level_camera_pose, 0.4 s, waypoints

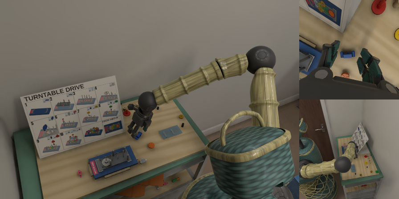R 20 994 762, -15 98 9, 77 6 64, 62. Camera 1059, 6 71 70, 100 -8 0
R505749440485598509577506564062

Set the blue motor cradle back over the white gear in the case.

R508747437448580530559508580062
